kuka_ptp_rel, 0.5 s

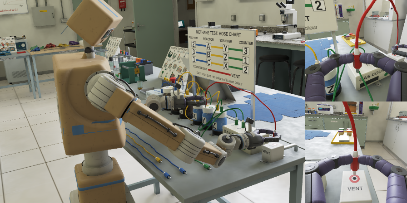R joints 53 25 -87 62 42 -23 154, 686 -239 109, 100 6 0, 6 -100 0, 7, tips 0 -13 130, 0 11 131. L joints 45 13 -88 107 68 -42 101, 517 25 205, 96 -30 0, -30 -96 0, 7, tips 0 13 129, 0 -10 130. Torso joints 444. Base. Camera -120 -1273 629, 27 92 -28, 95 -30 -7

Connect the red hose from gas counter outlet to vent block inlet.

R: PTP_REL {A1 -2.89, A2 -1.49, A3 5.20, A4 -2.05, A5 -1.08, A6 3.52, A7 -2.95}
R: GRIP(0.0)
L: PTP_REL {A1 -0.06, A2 0.01, A3 -0.05, A4 -0.11, A5 -0.04, A6 0.10, A7 0.13}
L: GRIP(0.0)
